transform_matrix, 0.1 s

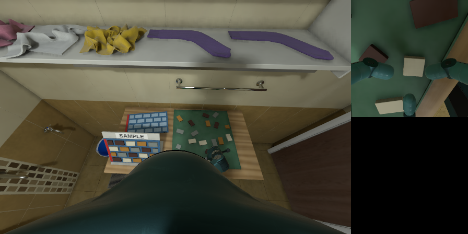R 293 -242 43, 0 0 -100, -98 21 -1, 47, tips 0 -32 137, 28 16 136, -28 16 136. Base. Head 0 57. Camera 100 0 892, 54 0 -84, 0 -100 0
matrix: -0.213 -0.977 0.005 0.293 -0.977 0.213 -0.003 -0.242 0.002 -0.005 -1.000 0.043; gripper: 0.047; thumb: 0.000 -0.032 0.137; index: 0.028 0.016 0.136; middle: -0.028 0.016 0.136
base: 0.000 0.000 0.000
head: 0.001 1.000

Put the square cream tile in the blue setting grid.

matrix: -0.281 -0.960 0.004 0.287 -0.960 0.281 -0.002 -0.249 0.001 -0.005 -1.000 0.041; index: 0.028 0.015 0.137; middle: -0.028 0.015 0.137
head: 0.004 1.000
